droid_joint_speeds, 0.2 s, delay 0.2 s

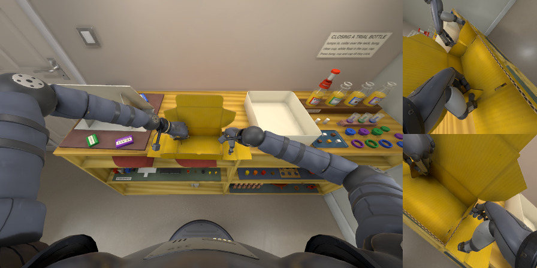R joints 46 45 -68 113 29 -66 59, 508 -129 892, -1 8 -100, 98 18 1, 78, tips 15 0 125, 20 93 125, 4 93 125, -13 94 122, -27 92 108. L joints 98 28 -140 91 -27 6 92, 559 101 872, 31 2 -95, -8 100 0, 0, tips 20 -33 108, 20 -47 105, 7 -45 62, -10 -43 56, -22 -41 51. Torso joints 755. Base. Head 0 52. Camera 121 -1 1460, 62 0 -78, 0 -100 0

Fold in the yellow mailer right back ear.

[-0.23, 0.45, 0.05, 0.40, -0.19, 0.19, 0.05, 0.51, 0.001, 0.024, 0.000, -0.002, -0.030, 0.000, 0.000, -0.029, 0.000, 0.000, -0.029, 0.000, 0.000, 0.000, 0.000, -0.06, -0.04, 0.09, -0.25, 0.12, 0.41, 0.05, 1.00, 0.000, 0.000, 0.000, 0.000, 0.000, 0.000, 0.000, 0.000, 0.000, 0.000, 0.000, 0.000, 0.000, 0.000, 0.000, -0.001, 0.000, 0.000, 0.00, 0.00, 0.00]
